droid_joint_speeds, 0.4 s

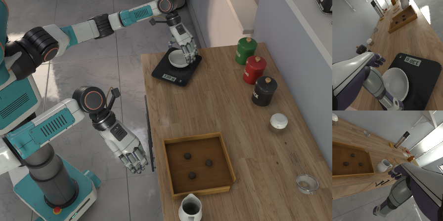R joints 111 13 -92 94 -110 85 -99, 554 75 204, 0 0 -100, 100 0 0, 93, tips 15 -10 122, 21 103 119, 4 105 123, -13 105 119, -28 101 98. L joints -19 63 56 85 86 -87 -40, 344 640 83, 1 0 -100, -96 27 -1, 93, tips 15 19 117, 21 -113 114, 4 -113 118, -13 -113 115, -28 -109 93. Torso joints 395. Camera 928 -247 1027, -37 50 -79, 80 60 0

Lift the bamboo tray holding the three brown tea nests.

[0.00, 0.00, 0.00, 0.00, 0.00, 0.00, 0.00, 0.00, 0.000, 0.000, 0.000, 0.000, 0.000, 0.000, 0.000, 0.000, 0.000, 0.000, 0.000, 0.000, 0.000, 0.000, 0.000, 0.24, 0.04, -0.35, 0.24, 0.27, 0.19, 0.12, 0.03, 0.000, -0.015, 0.007, 0.000, 0.032, 0.015, 0.000, 0.035, 0.007, 0.000, 0.032, 0.006, 0.000, 0.026, 0.015, 0.000]
